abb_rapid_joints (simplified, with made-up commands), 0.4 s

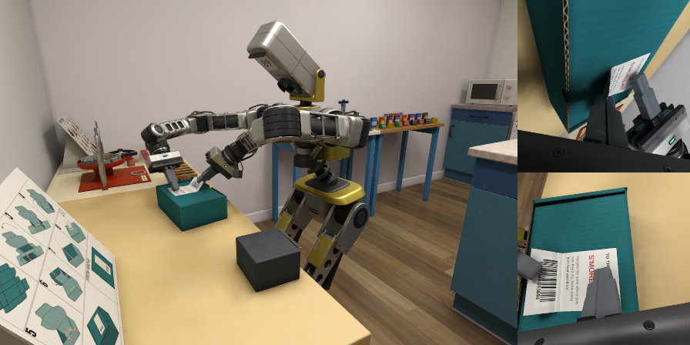R joints 84 45 -84 82 120 -73 -67, 495 -131 96, -10 62 -78, 99 16 1, 0. L joints 101 9 -108 119 -143 64 30, 407 -115 107, 62 -47 -62, 71 2 70, 0. Torso joints 306. Base. Camera 783 816 432, -53 -80 -29, -83 56 -2
T_ROB_R: MoveAbsJ [83.8,44.8,-84.5,82.4,120.4,-73.2,-67.2], v10, fine, tool0;
T_ROB_R: g_MoveTo 0.0;
T_ROB_L: MoveAbsJ [100.9,8.6,-107.5,118.7,-143.5,63.6,30.4], v10, fine, tool0;
T_ROB_L: g_MoveTo 0.0;
Set_torso [306.4];
Set_base [0.0,0.0,0.0];

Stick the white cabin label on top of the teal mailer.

T_ROB_R: MoveAbsJ [83.5,44.5,-84.8,82.2,120.0,-73.0,-67.2], v10, fine, tool0;
T_ROB_L: MoveAbsJ [100.8,8.6,-107.6,118.8,-143.8,63.8,30.6], v10, fine, tool0;
T_ROB_L: g_MoveTo 22.0;
Set_base [0.1,0.1,0.0];
